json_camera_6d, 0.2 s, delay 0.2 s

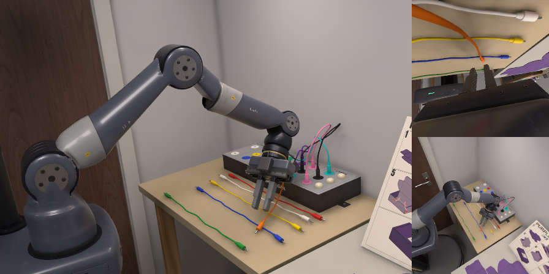R 138 170 1090, -30 90 -31, 82 8 -57, 19. Base. Camera 554, -11 -95 -30
{"arm": {"position": [0.138, 0.170, 1.090], "rotation": [0.491, 0.424, 0.761, 0.819, 0.075, -0.569], "gripper": 0.019}, "base": [0.000, 0.000, 0.000]}

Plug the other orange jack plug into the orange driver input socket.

{"arm": {"position": [0.139, 0.188, 1.083], "rotation": [0.476, 0.438, 0.762, 0.826, 0.074, -0.559], "gripper": 0.019}, "base": [0.000, 0.000, 0.000]}
